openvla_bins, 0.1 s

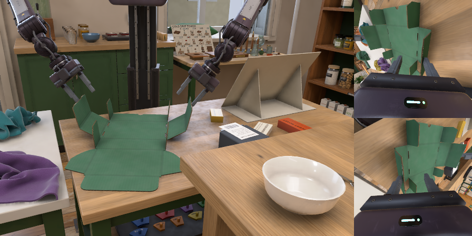R -342 -86 1094, 58 78 21, 81 -57 -15, 60. L 36 -76 1098, -63 75 20, 77 61 16, 58. Base. Camera 484, 3 -92 -38

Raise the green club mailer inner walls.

146 126 126 128 128 128 93 111 125 126 128 128 128 93 128 128 128
